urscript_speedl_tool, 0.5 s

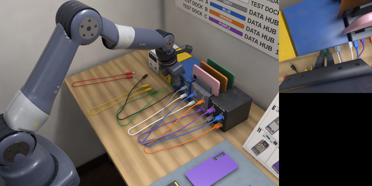R 88 692 845, 24 96 14, 50 0 -86, 10. Camera 771, -6 66 75, 100 9 0

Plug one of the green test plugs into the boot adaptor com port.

speedl(in_tool([-0.010, 0.000, 0.000, -0.01, 0.00, 0.00]), a=5)
rq_move(209)
